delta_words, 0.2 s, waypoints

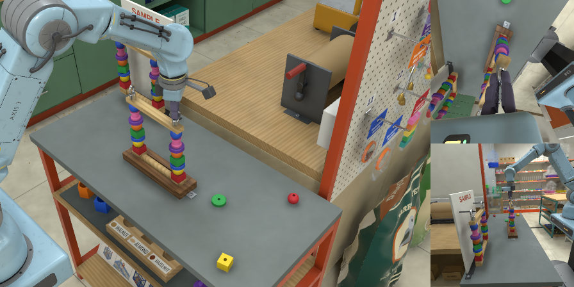R -89 696 932, 1 100 0, -14 0 -99, 6. Camera 963, 1 65 76, 100 -2 0

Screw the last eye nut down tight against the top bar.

R left 1 cw 26 close 6
